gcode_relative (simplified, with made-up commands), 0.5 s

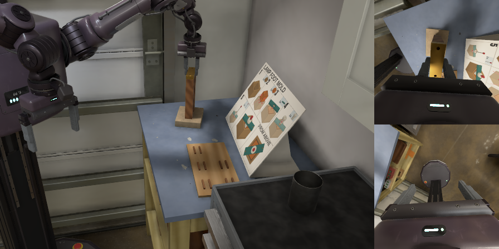R 304 -44 306, 0 0 -100, 0 -100 0, 110. L 199 667 227, 0 1 -100, 87 49 0, 31. Base. Camera 989 -444 774, -51 70 -51, 80 60 3

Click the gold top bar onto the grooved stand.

T1 G91 G1 X-0.2 Y-0.2 Z0.1
T2 G91 G1 X-0.6 Y0.8 Z-2.3 A-0.1 B0.2 C-0.1 S52.1
